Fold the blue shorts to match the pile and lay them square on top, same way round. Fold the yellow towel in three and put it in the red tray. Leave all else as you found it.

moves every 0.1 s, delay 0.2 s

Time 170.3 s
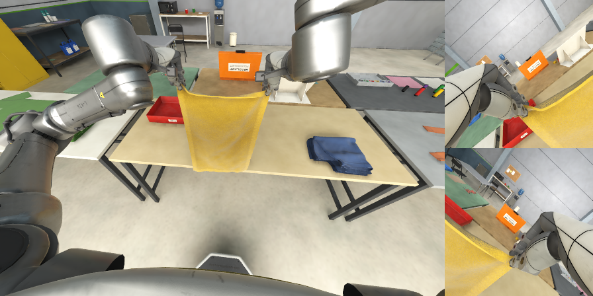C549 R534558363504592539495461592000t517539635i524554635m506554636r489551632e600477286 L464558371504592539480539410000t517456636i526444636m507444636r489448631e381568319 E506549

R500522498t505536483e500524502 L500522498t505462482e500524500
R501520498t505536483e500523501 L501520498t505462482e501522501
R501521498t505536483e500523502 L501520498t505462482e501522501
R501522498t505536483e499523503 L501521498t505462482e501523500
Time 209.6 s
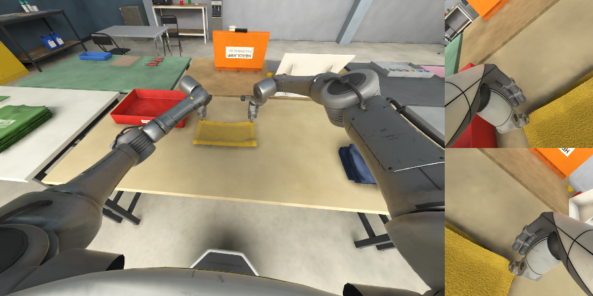C549 R540632423499600491507510599021t516532634i525569635m507569635r489570631e575546329 L470632428499599490490490401021t515468635i525431636m506431636r489430631e425591330 E506549

R500490498502500500500 L501489499502500499500
R500493498502500500500 L501492498502500500500
L501497498501500500500
hold
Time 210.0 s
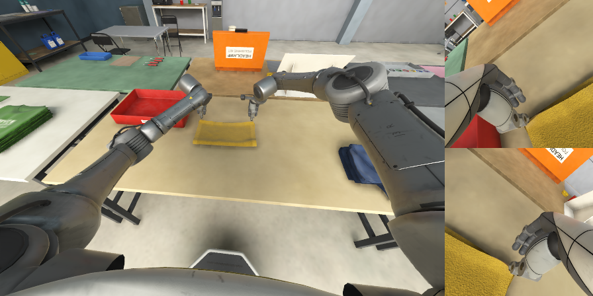C549 R540629423499600494507506600022t515532634i525569635m507569635r489570631e576543328 L470629429499600493490493401021t515468635i525431636m506431636r489430631e424591330 E506549

hold
hold
hold
R500498499 L500498498
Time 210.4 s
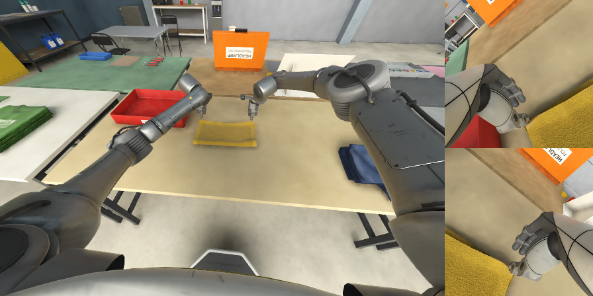C549 R540629423499600494507506600022t515532634i525569635m507569635r489570631e576543328 L470629429499600494490494401021t515468635i525431636m506431636r489430631e424591330 E506549

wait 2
Rt500499500i500501500m500501500r500501500 L500499498t500499500i500501500r500501500
R498500496t499496500i500504500m500504500r500504500 L501500495t500502500i500497500m500497500r500497500
R496501493499500500500t499493500i500508500m500508500r500508500 L502501493499499500500t499506500i500494500m500494500r500494500
R496501492498500500500t498490500i500510500m500510500r500510500 L503502492498499500500t499509500i500490500m500490500r500490500
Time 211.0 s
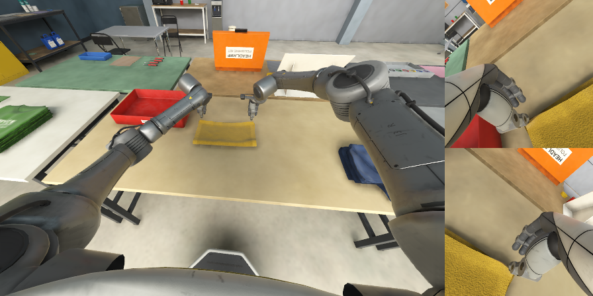C549 R540629423499600494507506600022t515531634i525570635m507570635r489571631e575543328 L470629428499600494490494401021t515468635i525431636m506431636r489430631e423592330 E506549

R496502493t498490500i500510500m500510500r500510500e494503501 L503502492t498511500i500489500m500489500r500489500
R497503495499500500500 L503503493499500500500
R498503496499500500500 L502504495499499500500
R499505496 L502505496
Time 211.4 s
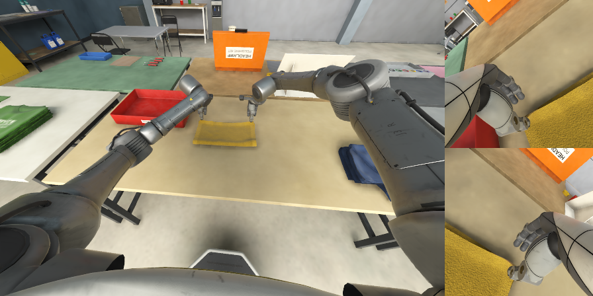C549 R538631421499600492507508599044t514521634i525581635m507581635r489582631e574543329 L471630425499600492491492401042t514478635i525420636m507420636r489419631e423593329 E506549

R499505497 L502505497
R499506497 L501506497
R499506497 L500507497
R500507498 L500507498
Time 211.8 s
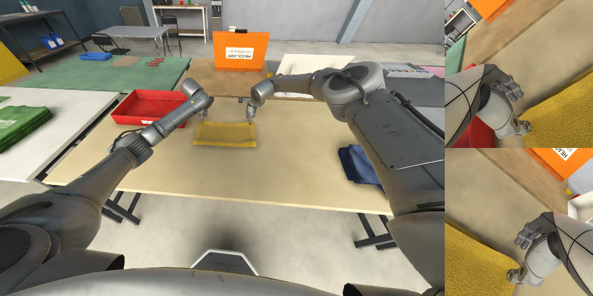C549 R538633421499600491507509599048t513519634i525583635m507583635r489584631e574544329 L472633424499600491492491401047t513481635i525417636m507417636r489417631e424594329 E506549

R500507498 L500507498
R500507498 L500506499
R500506498 L501506499
R500506498 L501506499
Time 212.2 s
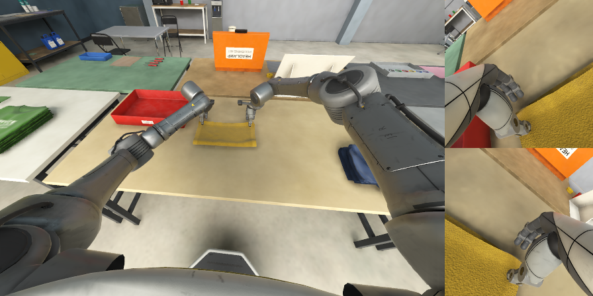C549 R537636420499600491507509599048t513519634i525583635m507583635r489584631e573546329 L472636424499600491492491401047t513481635i525417636m507417636r489417631e424596328 E506549

R500505498 L500506498
R500503498
hold
L500499499t500501499
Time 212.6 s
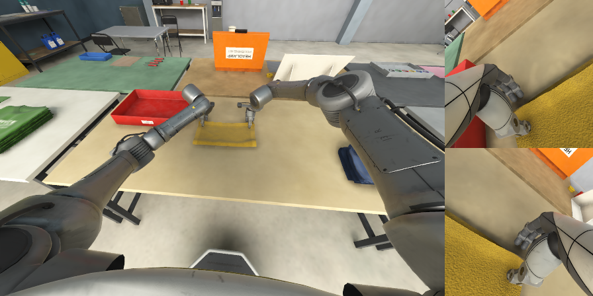C549 R537639420499600491507509599048t513519634i525583635m507583635r489584631e573549329 L472639424499600491492491401047t513481635i525417636m507417636r489417631e424597327 E506549

hold
hold
R501501498 L500501499t500501500
R501502498 L500502498
R500503498 L500503498
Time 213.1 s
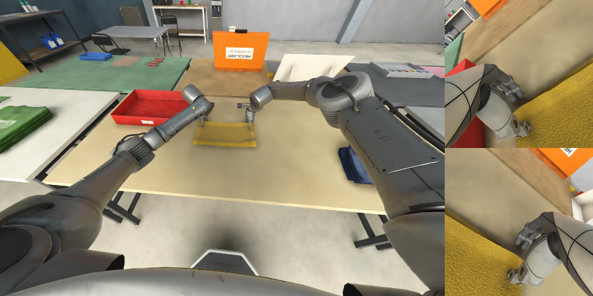C549 R537639420499600491507509599048t513519634i525583635m507583635r489584631e573549329 L472639424499600491492491401048t513481634i525417636m507417636r489417631e425597327 E506549

L500504498
hold
R500502498
L500503499t500501501
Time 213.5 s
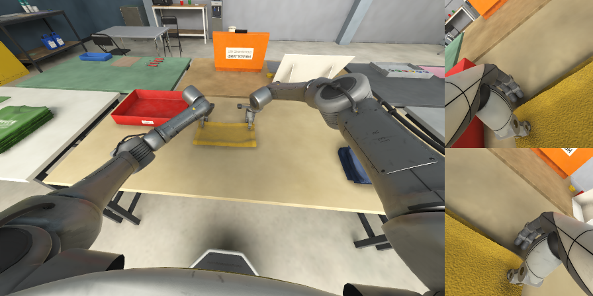C549 R537640421499600491507509599048t513519634i525583635m507583635r489584631e572550330 L472640424499600491492491401047t513481634i525417636m507417636r489417631e425597327 E506549

hold
R500502498t500499500 Lt500501501
L500504498i501499499
Lt500502500
hold
R500502499500500500500t500501500i500499500m500498500r500498500 Lt500499500i500501500m500502499r500502500
R500502498498500500500t501504500i500496500m500495500r500495500 L500503497500500500500t501496500i499504500m500506499r500505500
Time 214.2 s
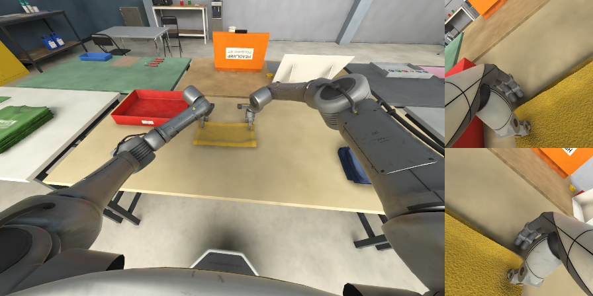C549 R537640421499600491507509599048t513519634i525583635m507583635r489584631e572550330 L472640425499600491492491401047t513481634i525417635m507417636r489417631e425597328 E506549

R500502497497500500500 L500503496499500500500i499504501m500505500r500505500
R500502496497500500500i500496500m500495500r500495500 L500503496t501496500i500504500m500504500r500505500
R499502496t501504500i500496500m500495500r500495500 L500503496499500500500t501497500i500504500m500504500r500505500
R499502495499500500500i500496500m500495500r500495500 L500503496t500497500i500505500m500505500r500505500
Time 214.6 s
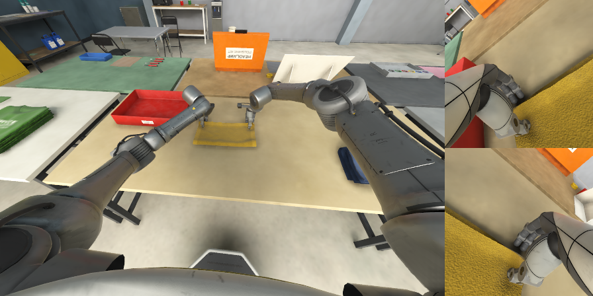C549 R538640420499599488507512599042t514521634i525580635m507579635r489579631e572551330 L472640424499599490492489401041t514478634i525420635m506422635r489421631e425597328 E506549

R499502495499500500500t501504500i500496500m500495500r500495500 L501503496499500500500t500497500r500505500
R500502495i500496500m500495500r500495500 L501503496i500504500m500504500r500505500
R499502495498500500500t500503500i500496500m500495500r500495500 L501502496499500500500t500498501i500505500m500505500r500505500
R499501495t500503500i500496500m500495500r500495500 L500502496498500500500t500498501i500505500m500505500r500505500
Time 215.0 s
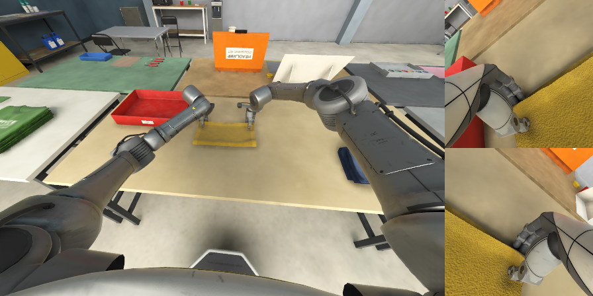C549 R537640419499599486507514599032t514525634i525575635m507572635r489572631e572551330 L472640423499599488492488401031t515474634i525426635m506428635r489428631e425597328 E506549

R499501495498500500500t500503501i500496501m500495500r500495500 L500502496498500500500t500498501i500505500m500505500r500505500
R500501495498500500500m500495500r500495500 L500503495498500500500t501497500i500505500m500505500r500505500
R499502495497500500500t500503501i500496500m500495500r500495500 L500503495498500500500t501496500i500505500m500505500r500505500
R499502495497500500500t501504500i500494500m500495500r500495500 L501503496497500500500i500505500m500505500r500505500
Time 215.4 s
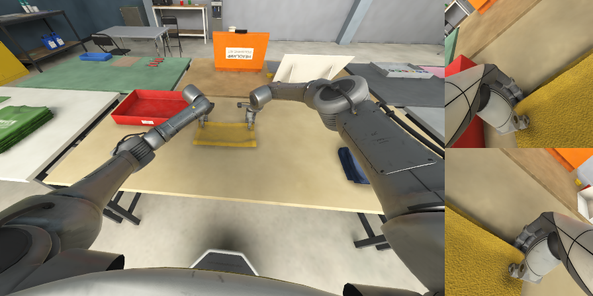C549 R537640418499599483507517598023t515529634i525571636m507566635r489567631e572551330 L472640422498599485492485401022t515470634i525431635m506433635r489434631e425597328 E506549

R499502495497500500500t501504500i500494500m500495500r500495500 L501503496t500497501i500505500m500505500r500505500
R500502495498500501500t501505500i500494500m500495500r500495500 L501503495498500500500t501496501i500505500m500505500r500505500
R499502495498500501500i500494499m500494499r500495500 L500503495498500500500t501495500i500506500m500506500r500506500
Rt501505500i500493499m500494499r500495500 Lt501493499i500507499m500506499r500506500
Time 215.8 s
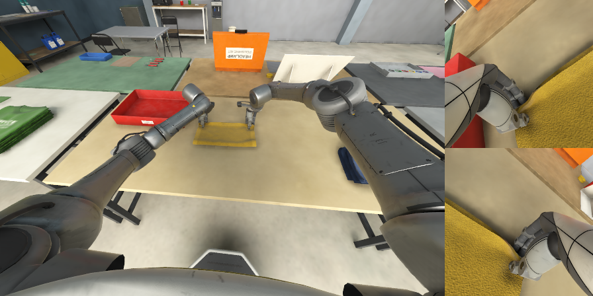C549 R537640417499598479507521598013t516533634i525564636m507561636r489561631e572552330 L472640421498598482492482402015t515468634i525436636m507438636r489439632e425596328 E506549

R500503497t501506500m500493500r500495500 Lt501497499i500508499m500507499r500506500
Rt500502499i500494499m500493499r500495500 Li500508499m500503499r500505499
Ri500494500m500498499r500495500 Lt501490498i499505498m500504498r500502499
Ri499494500 Lt503476493i497510495m499507496r500501500
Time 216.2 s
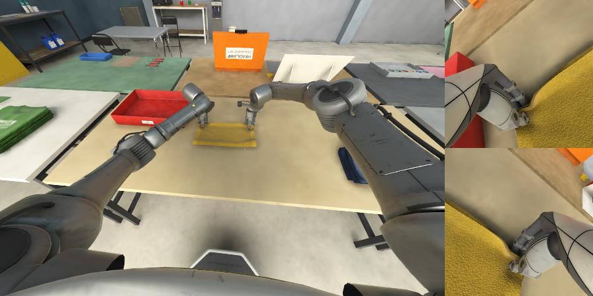C549 R537640416498598478507522597009t516533636i525559636m507557637r489554632e572552330 L472640420498598481492481402012t515470635i526441636m507441637r489447632e426596328 E506549

R500502497i499493498 Lt504464487i496516492m499510495
Rt501512498i498495498m499495498 Lt505461484i496517492m499511495r500501500
Rt503524493i497489495m499491496 L500504498t504464485
R500503498t504535487i496483492m499488495 Lt504464485
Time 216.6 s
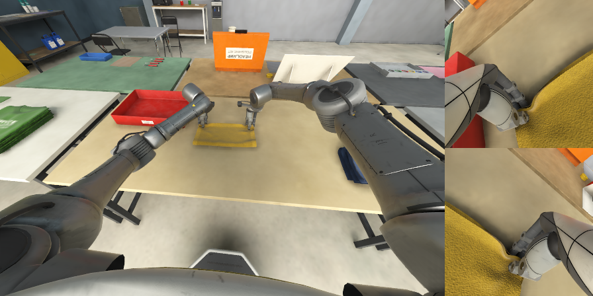C549 R537640416498598478507522597009t515531635i525556636m507557636r489551632e572553330 L472640420498598481492481402005t516466635i525445634m506443635r489447632e426596329 E506549

Rt505537485i496481491m499488494 Lt504465485i498516493r500501500
Rt504535485m499488494 Lt504465485i499517492m499510495
Rt504535485 Lt504465485
Rt504535485i498481491m499488494 Lt504465485
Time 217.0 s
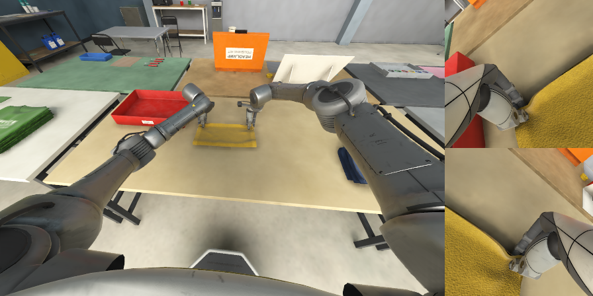C549 R537640416498598478507522597004t516535635i521555635m507555636r489551632e572553330 L472640420498598481492481402004t516464635i519444635m506444635r489448632e426596329 E506549

Rt504535485 Lt504465485i500518492
Rt504535485i497481491m498487494 Lt504465485
Rt504535485 Lt504465485
Rt504536485 Lt504465485
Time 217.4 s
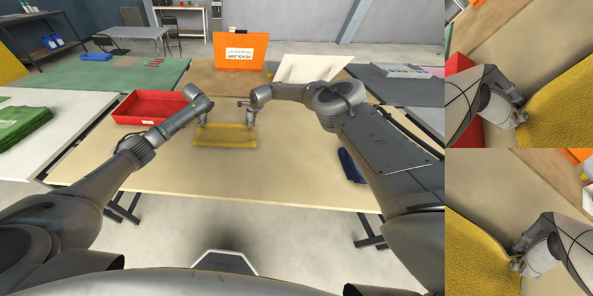C549 R537640416498598478507522597003t516535634i525554635m508555636r489551632e572553330 L472640420498598481492481402004t516464635i523444635m505444635r489449632e426596329 E506549

Rt504536485 Lt504464485m500511495
R500502497t504536485i496480491 L500504498t504464485
R500497496t504536485 L500499497t504464485
R499490495501500500500t504536485m498486493 L500492495t504464484
R499485493t505537484 L500487494501500500500t504464484i496518492
R500481492501499500500t505537484 L499483493t504465484
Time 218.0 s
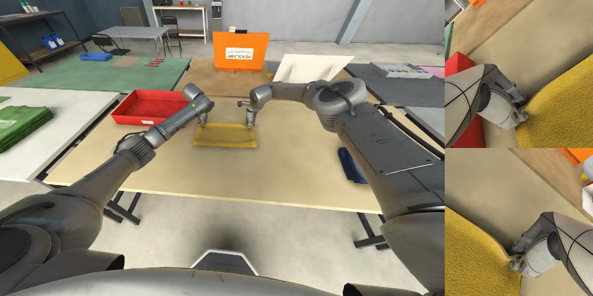C549 R537640416498598478507522597003t516535635i525554636m508555637r489551632e572552330 L472640420498598481492481402003t516463635i525445635m506444635r489449632e425596329 E506549

R500480491502499500500t505537484 L499481492501500500500t504465485
R500481491t505537484 L500482492501500500500t504465485m500511495
R499483491502500500500t505537484 L500483492501500500500t504465485i498520491
R500483491t505537484 L499483492502500500500t504465485
